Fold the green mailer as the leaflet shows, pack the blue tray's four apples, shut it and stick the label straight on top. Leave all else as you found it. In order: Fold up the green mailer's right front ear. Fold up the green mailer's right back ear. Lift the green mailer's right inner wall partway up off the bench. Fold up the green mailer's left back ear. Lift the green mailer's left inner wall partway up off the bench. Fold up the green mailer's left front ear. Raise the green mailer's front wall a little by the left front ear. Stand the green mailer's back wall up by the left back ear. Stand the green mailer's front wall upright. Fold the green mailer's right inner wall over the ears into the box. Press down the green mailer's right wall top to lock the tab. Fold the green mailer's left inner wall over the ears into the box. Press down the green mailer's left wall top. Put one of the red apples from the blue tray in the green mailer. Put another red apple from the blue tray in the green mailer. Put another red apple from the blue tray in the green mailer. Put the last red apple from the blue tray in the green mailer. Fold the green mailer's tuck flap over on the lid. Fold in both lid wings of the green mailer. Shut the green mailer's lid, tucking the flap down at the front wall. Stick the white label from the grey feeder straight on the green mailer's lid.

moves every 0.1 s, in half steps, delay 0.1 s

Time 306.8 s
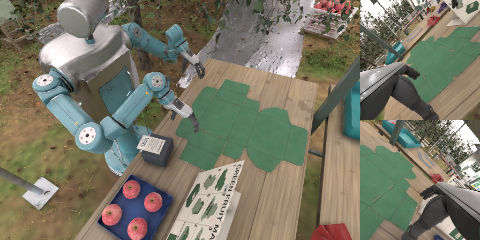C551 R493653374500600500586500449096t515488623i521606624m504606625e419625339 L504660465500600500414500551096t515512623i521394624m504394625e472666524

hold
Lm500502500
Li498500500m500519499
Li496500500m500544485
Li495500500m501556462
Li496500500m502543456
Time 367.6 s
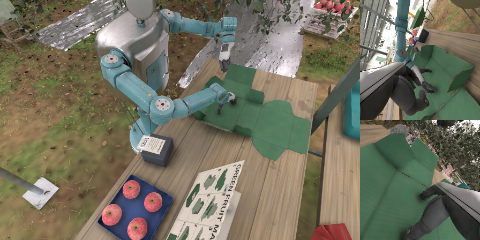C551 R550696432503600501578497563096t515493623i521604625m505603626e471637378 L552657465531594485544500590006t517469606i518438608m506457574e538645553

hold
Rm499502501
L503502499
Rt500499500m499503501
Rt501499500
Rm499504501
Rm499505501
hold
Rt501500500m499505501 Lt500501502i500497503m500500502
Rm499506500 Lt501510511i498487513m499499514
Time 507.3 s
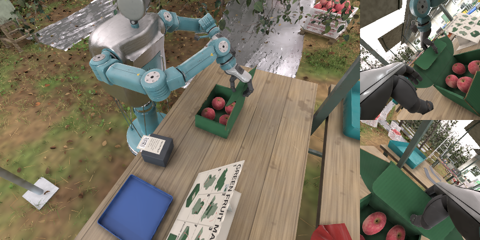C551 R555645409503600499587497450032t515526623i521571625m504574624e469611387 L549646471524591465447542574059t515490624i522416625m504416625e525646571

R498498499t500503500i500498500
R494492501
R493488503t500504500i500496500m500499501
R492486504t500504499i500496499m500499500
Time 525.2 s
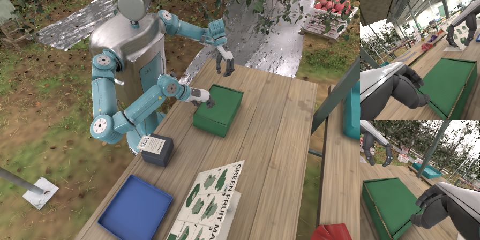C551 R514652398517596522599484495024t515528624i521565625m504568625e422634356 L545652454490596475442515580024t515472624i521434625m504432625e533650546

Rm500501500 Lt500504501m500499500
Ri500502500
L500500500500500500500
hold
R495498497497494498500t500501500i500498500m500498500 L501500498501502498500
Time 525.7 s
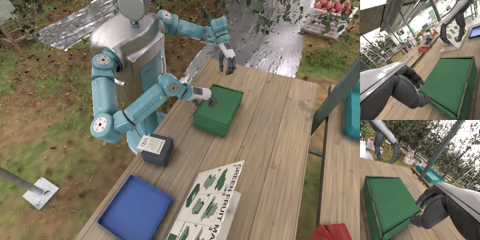C551 R515650397517597518598483502029t515525624i521569625m504569625e423634356 L547650454494597476449517584030t515476625i521431625m504431625e533649546

R468494476486466493500t500505499i500496499 L501502491505516496500
R437488454473436489500t500501500i500498500 L502502482512530493500
R420490440466420486500t500507499i500496499m500498499 L504506476515538493500
R416494438464414485500t500499501i500501501m499500500 L507512476516540491500
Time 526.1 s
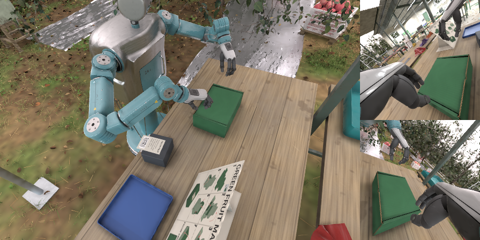C551 R507649391518598510592480534025t515527624i521567625m504567625e411631354 L547651452494598483462514591030t515476625i521431625m504431625e535647541

R416496438464412485500t500505499i500497499m500498499 L509514477514542490500
R416498438463412487500t500497501i500502501m500501501 L505514475514542490500
R415502437459412489500 L505514475516542491500
R416508438455416488500 L506514477513538492500
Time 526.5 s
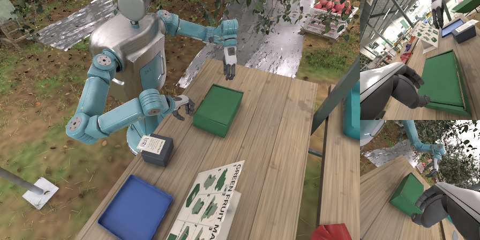C551 R490648377526596497551489585022t515529624i521566625m504567625e401629353 L549654448497600495492505600030t515476625i521431625m504431625e537643532

R417514441447420488500i500501500 L503510488509524494500
R417520444442424489500 L501504496
R419526445435428489500
R421532446430432489500
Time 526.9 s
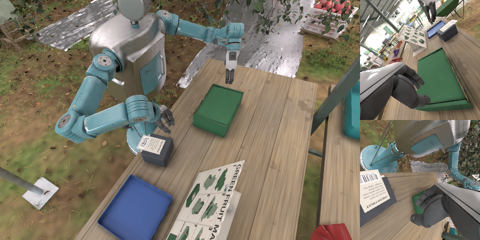C551 R473651364542588480498523597026t515527625i521567626m504567626e389625354 L549655445500600501507499600030t515476625i521431625m504431625e537642529

R422536447429436488500
R422538447429438488500
R423538445430438486500e384410566
R423538445428438485500e393410582
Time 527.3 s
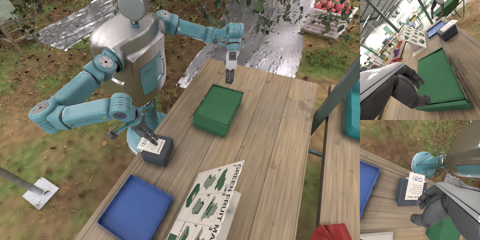C551 R460657353561571464467564570026t515527625i521567625m504567626e372614360 L549655445500600500506500600030t515476625i521431625m504431625e537642529

R425538444428438485500e407422589
R428534449434442487500
R454522468457462492500
R482508488
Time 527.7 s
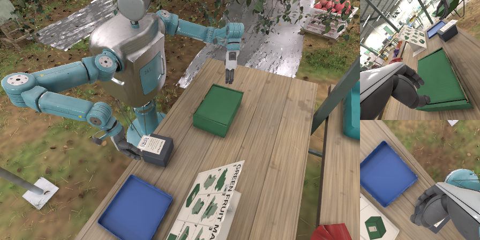C551 R444665341585542468457590507026t515527625i521567625m504567626e352597380 L549655445500600500506500600030t515476625i521431625m504431625e537642529

hold
hold
hold
R500500500500500500500 B500504497
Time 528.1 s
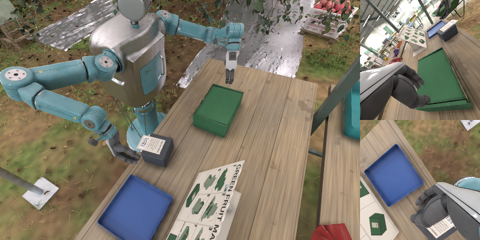C551 R443665341586541469458591502026t515527625i521567625m504567626e352597380 L549655445500600500506500600030t515476625i521431625m504431625e537642529

B499514488
B499529476
B499543465
B500552457
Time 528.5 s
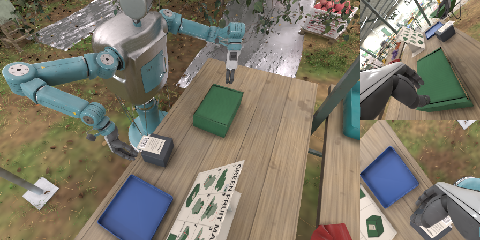C551 R438665349584541463458591505026t515527625i521567625m504567626e350596395 L551655446500600501513499599030t515476625i521431625m504431625e545642530

B500556453
R501500498 L500500500 B500556453
B500551457
B500542464
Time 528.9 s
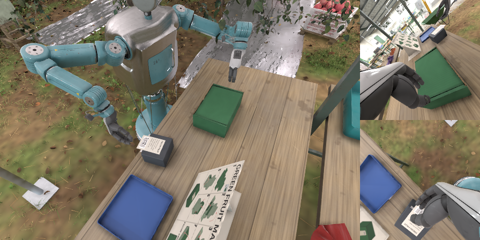C551 R431665368578541452459591511026t515527625i521567625m504567626e349597425 L556655449500600500527500596030t515476625i521431625m504431625e561642532

B499529475
B499513488
hold
hold
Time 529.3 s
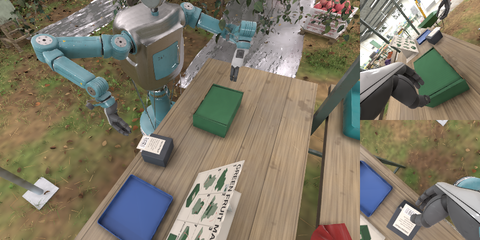C551 R428665375575541448460591513026t515527625i521567625m504567626e350597436 L557655449500600500531500595030t515476625i521431625m504431625e567642533

hold
hold
hold
hold
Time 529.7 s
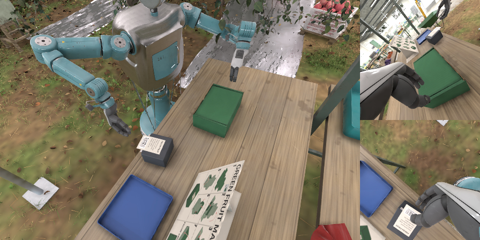C551 R428665374575541448460591513026t515527625i521567625m504567626e350597435 L557655449500600500531500595030t515476625i521431625m504431625e567642532

R508520498
R515542496
R518552495
R518550495500502500500
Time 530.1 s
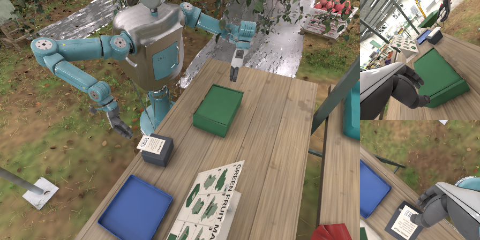C551 R431672374575541448460591513026t515527625i521567625m504567626e351600430 L557655449500600500531500595030t515476625i521431625m504431625e567642532

R523546494
R533540491
R541526487
R543512486
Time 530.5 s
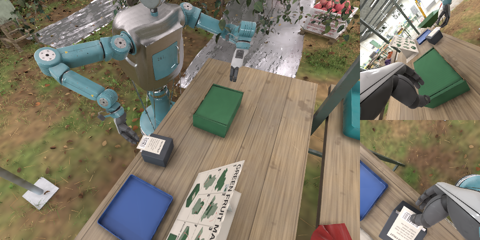C551 R437680372575541448460591513026t515527625i521567625m504567626e355606422 L557655449500600500531500595030t515476625i521431625m504431625e567642532

R528504490
R512500496
hold
Rt500504500i500497500m500497500
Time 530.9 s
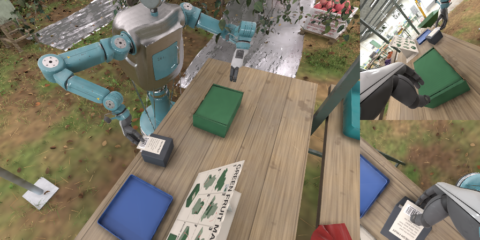C551 R441680370575541447460591513026t515527625i521567625m504567626e357609419 L557655449500600500531500595030t515476625i521431625m504431625e567642532

Rt500506500i500495500m500494500
Ri500495500
Rt500505500i500494500m500494500
Rt500505500i500494500m500494500
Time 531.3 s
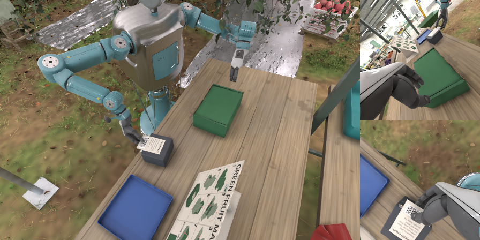C551 R441680371575541447460591513014t515533625i521562626m504561626e357609419 L557655449500600500531500595030t515476625i521431625m504431625e567642532

Rt500505500i500494500m500494500
Rt500505500i500494500m500494500
Rt500505500i500494500m500494500
Rt500505500i500494500m500495500
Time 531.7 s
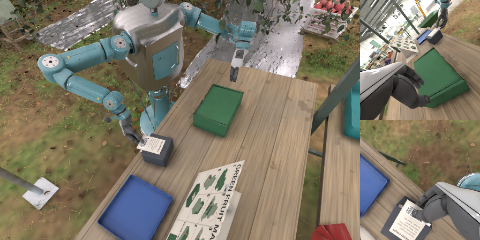C551 R441680371575541448460591513003t516538625i521556626m504555626e357609419 L557655449500600500531500595030t515476625i521431625m504431625e567642532

Rt500503499i500497499m500499499
Rt500505498i500496498m500499499
Rt500509496i499495497m500498498
hold
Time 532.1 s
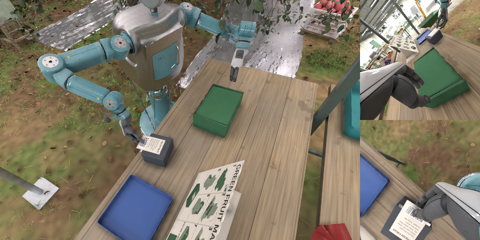C551 R441680370575541448460591513000t516540624i521553625m504552625e357609419 L557655449500600500531500595030t515476625i521431625m504431625e567642532

Ri499495498m500497499
Rt501507498
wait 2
R491480503
R484456506
R480426508e477472537
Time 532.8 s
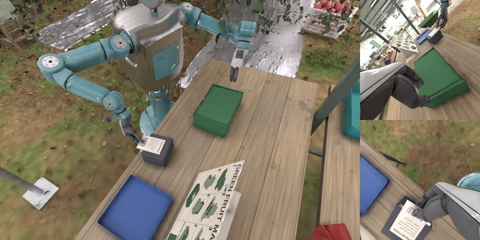C551 R441679370575541448460591513000t515540624i520552625m504552625e357609420 L557655449500600500531500595030t515476625i521431625m504431625e567642532

R488404507e477476537
R511404512501502498500
R537416520500504500500
R570444526500504500500
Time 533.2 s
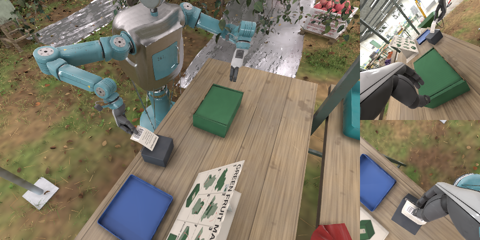C551 R440659373574541447460591514000t516540624i520552625m504552625e354604425 L557655449500600500531500595030t515476625i521431625m504431625e567642532

R591470526500506500500
R602488528500506500500
R604494532500508500500
R601496540499508497500
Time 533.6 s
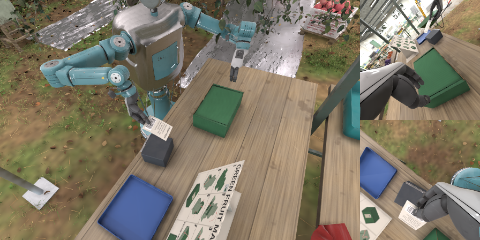C551 R459653379572541444460590516000t516540624i520552625m504552625e370619407 L557655449500600500531500595030t515476625i521431625m504431625e567642532

R598496548498508499500e628568433
R597496549500506500500
R598496545500506500500
R600498542500506500500
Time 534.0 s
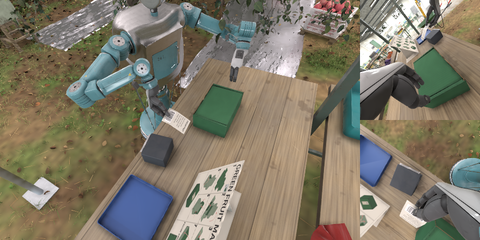C551 R479652388569541440461591518000t516540624i520552625m504552625e398631395 L557655449500600500531500595030t515476625i521431625m504431625e567642532

R600498542500506500500e633502486
R599498543500506500500t500507498i500496499m500497498e619472492
R598498545498506499500e611458501
R593504551500504500500e607460510
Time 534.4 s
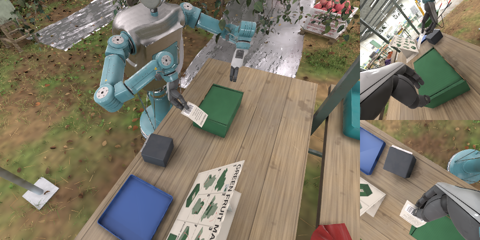C551 R497652396566541437462590519000t516541624i520552625m504551625e418630393 L557655449500600500531500595030t515476625i521431625m504431625e567642532

R588508560500502500500e603468519
R580514567501502498500e597484528
R575518571e591482533
R569522576e588486541
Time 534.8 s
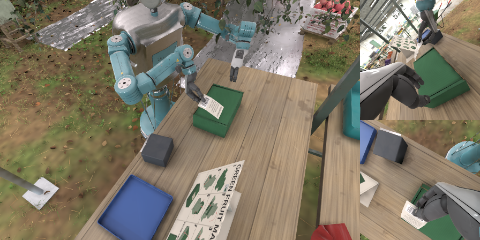C551 R518654410564541435463591520000t516540624i521552625m504551625e446623399 L557655449500600500531500595030t515476625i521431625m504431625e567642532

R564520573
R541514547
hold
R500500500
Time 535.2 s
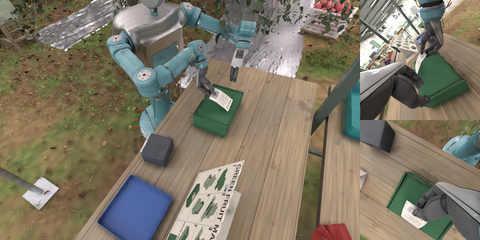C551 R529657422564541435463591520000t516540624i521552625m504551625e457623406 L557655449500600500531500595030t515476625i521431625m504431625e567642532

hold
hold
R499512502492504504500e511490505
R499526502488508511500e526482518
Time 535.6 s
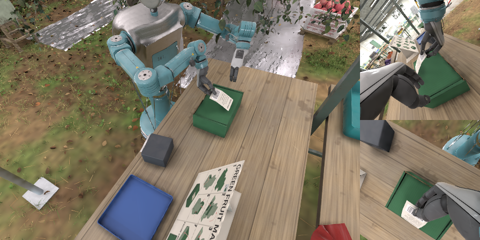C551 R528657422564541435463591520000t516540624i521552625m504551625e457623405 L557655449500600500531500595030t515476625i521431625m504431625e567642532

R497532505496508517500e523488516
R490532508507504522500e513490509 L498500496
R487534505514500526500e510488507 L485508468
R491530503515500527500t499507497e509494508 L475514437
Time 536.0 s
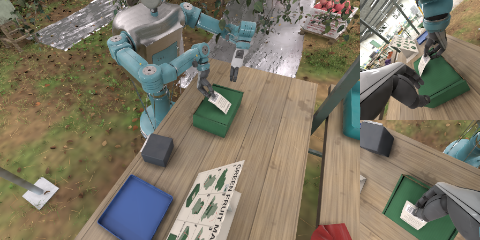C551 R527663422557546431454587520000t516540624i521552625m504551625e461620408 L557655449500600500531500595030t515476625i521431625m504431625e567642532

R496520502510500517500 L470518424
L468518423
L468518423
L468518423
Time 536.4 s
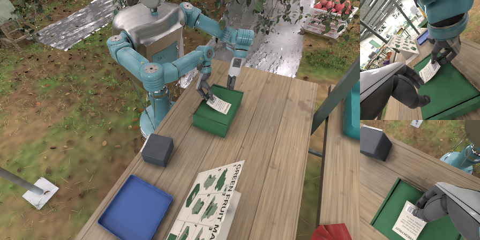C551 R526668423550557435444579525000t515540624i521552625m504551625e462619409 L551659432500600501531499595030t515476625i521431625m504431625e560641517

L468520423498502499500
L470524426
L476542443
L484556463
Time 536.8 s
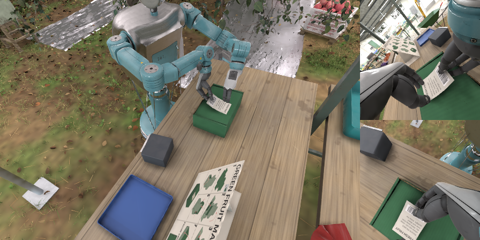C551 R526668423550557435444579525000t515540624i521552625m504551625e462619409 L544664417500600501532499595030t515476625i521431625m504431625e551639505

L494548484
L499526494
L500514500499500502500
Rt499505499i500497499 L500512500
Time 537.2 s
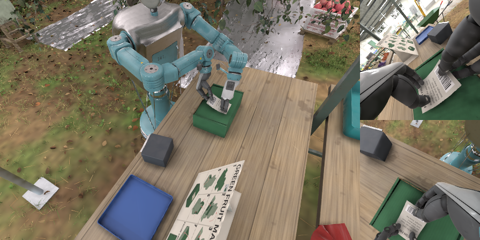C551 R526668423550557435444579525000t515540624i521552625m504551625e462619409 L543672413500600500532499595030t515476625i521431625m504431625e549641504

R498500499t500502500i500499500m500499500
Rt500499500i500501500m500501500
Ri500502500m500502500 Lt500499500
Rt500498500i500502500m500502500
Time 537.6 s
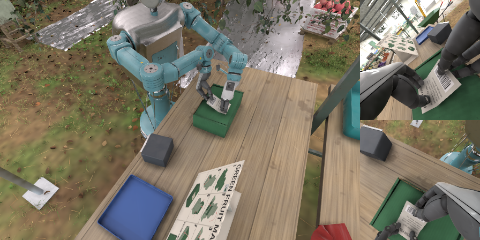C551 R526668423551557435444579525000t515539624i521553626m503552625e462619409 L543673413500600500532500595030t515476625i521431625m504431625e549642504

Rt500497500i500503500m500503500 Lm500499501
Rt500494500i500508500m500507500 Lt500499499
Rt500494500i500510499m500508500
Ri500510499 Lt500498499
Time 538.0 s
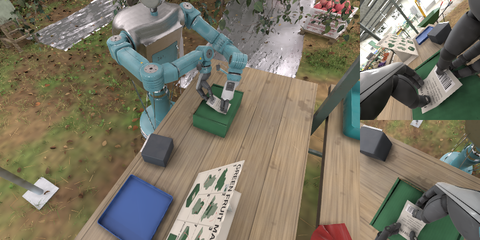C551 R526668423550557435444579525005t515536624i521556626m503556625e462619409 L543673413500600500532500595030t515477625i521431625m504431625e549642504

Rt500497500
Ri501504500 Lm499497501
Ri501500500m501501500 Lt500500501i501499500
Ri500497501 Lt500501501
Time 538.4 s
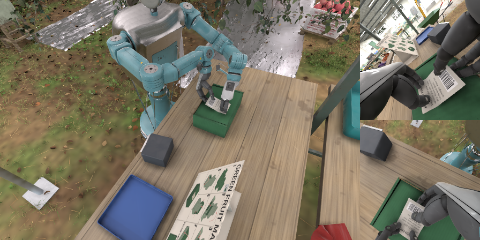C551 R526668423550557435444579525018t515532624i521566625m503562625e462619409 L543673413500600499532501595028t515475624i521431625m504432625e549642504

Lm500497502
R499498502i500497500
Lt499502500i499500500m500497502
Ri500498500
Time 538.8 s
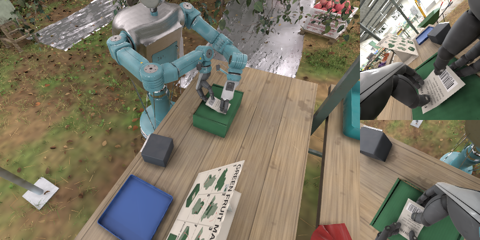C551 R525668423550557435444579525017t515531624i521563625m504563625e462619409 L543673413500600499532501595028t516475624i522430625m504432625e549642504

R495498504
R488498507
R484498509i500501500e496492495 Lm500496501
R483500508i500501500e496484495
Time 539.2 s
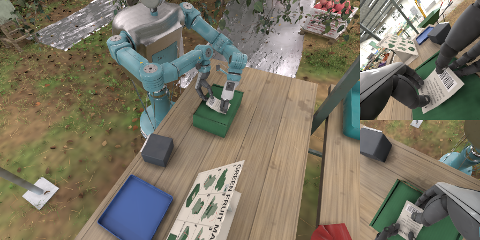C551 R524667424551557435444579525016t515531624i521562626m504563625e461619409 L543673413500600499532501595030t515476624i521430625m504432625e549642504

R484498506e495482497
R485498507e495484497 Lm500496502
R491498503
R497500501 Lt499501501m500495502
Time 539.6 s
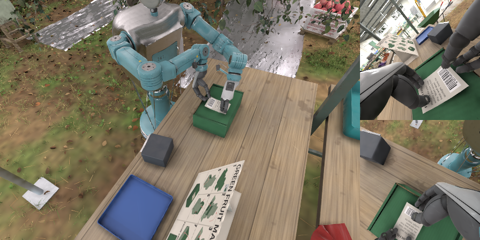C551 R520667426551557435444579525017t515531624i521563626m504563625e460616408 L543673413500600499532501595030t515476624i521430625m504431625e549642504

hold
hold
hold
R473474501501494503500t500498500i500502500m500501500e479468488 L502510501t499502500
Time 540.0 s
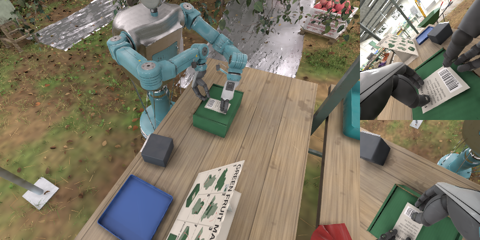C551 R520667426550557435444579525017t515531624i521563626m504563625e460616408 L543673413500600499532501595029t515475625i521430625m504431625e549642504

R447446500502486501500t500497500i500503500m500503500e459442479
R447434496500478500500t500493500i500506500m500506500e448442474
R468440490500470500500t500497500i500502500m500502500 L498510503
R482442488500466500500t500493500i500506500m500506500 L483510510t500502500
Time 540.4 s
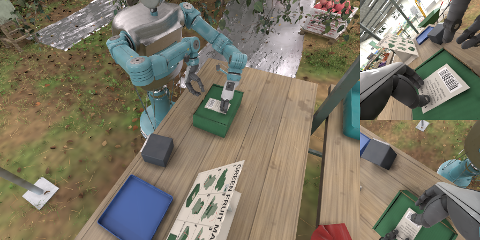C551 R511655426560557443440579517026t515526624i521567626m504567625e450605403 L543673413500600499532501595030t515475625i521430625m504430625e549642504

R485444487500466500500t500498500i500502500m500502500 L466510521
R486446488500466500500t500493500i500507500m500507500 L455510527t501502500
R489450488499466502500t500490500i500510500m500510500 L455510527m501498501
R494468491499478502500 L455510527t502501500m501500501
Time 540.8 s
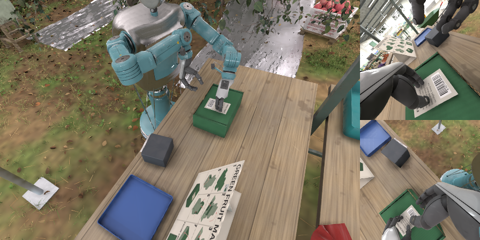C551 R509644424572557460438578501039t515520624i521574626m504574625e440601399 L535673417500600499532501595033t514477624i521430625m504428626e550646507

R498488496 L456510528t502500500
L456510528t501496500i500502500m500502500
L458502527t501490498i500505499m500504498
L470468523t500499500i501500500m500502499e511488502
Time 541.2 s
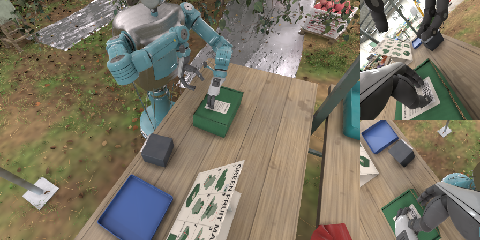C551 R509642424573557462438578499050t515514624i521579626m504579625e439600399 L526673423500600499532501595027t516474624i521432625m504430625e551650510

L490432522500498500500t500504500i500496500m500499500
L510426543497492501500
L524444567493486503500t500505500m500497500
L536464582492482502500t500504500i500497500m500497500
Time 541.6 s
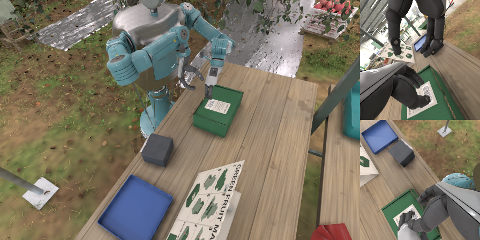C551 R509642424573557462438578499051t515514624i521579626m504580625e439600399 L527660431500600497527503596033t515477624i521429625m504429625e556647515

L540474588492480502500m500497500
L538478589493480503500t500503500i500497500m500496500
L538476589492482502500t500503500
L540476590492482502500t500504500i500496500m500496500
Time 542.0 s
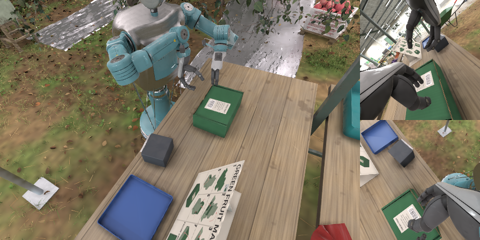C551 R509642424573557462438578499051t515514624i521579626m504580625e439600399 L535655449500599490513510599040t515481624i521426625m504425625e564649532

L540478590492482502500i500497500
L538478589493480503500t500504500i500496500m500496500
L536478582493482503500
L522486553494490501500
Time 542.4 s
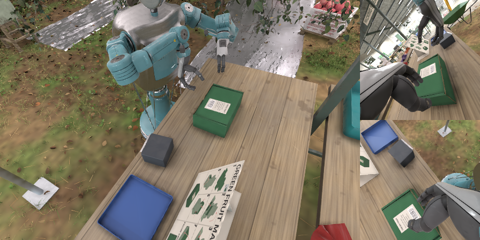C551 R509642424573557462438578499051t515514624i521579626m504580625e439600399 L543650468500599483500517599048t515485624i521422625m504421625e568649552

L508496520
hold
hold
hold
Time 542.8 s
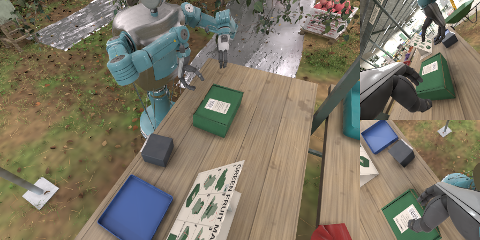C551 R509642424573557462438578499051t515514624i521579626m504580625e439600399 L544649470500598482498518598050t515485624i521421625m504420625e568649556

hold
hold
hold
hold
